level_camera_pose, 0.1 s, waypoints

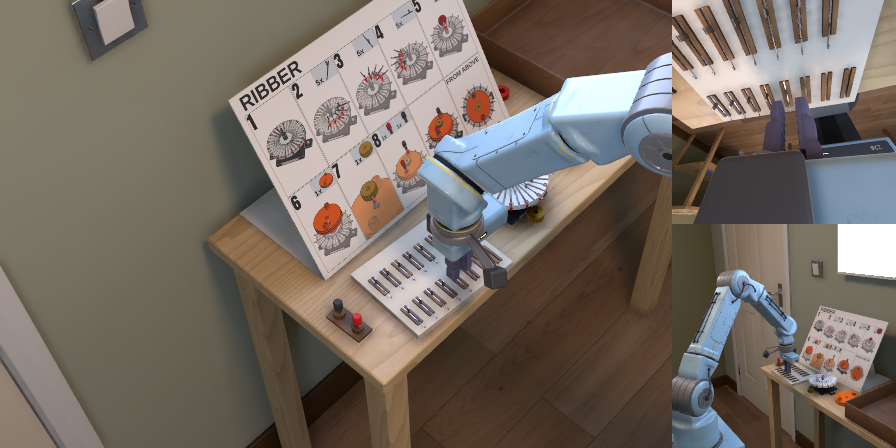R 76 1083 815, 0 100 0, 76 0 64, 12. Camera 1887, -6 77 64, 100 8 0
R519771454500600500576500564012

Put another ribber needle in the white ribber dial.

R520773454500600501576500565012
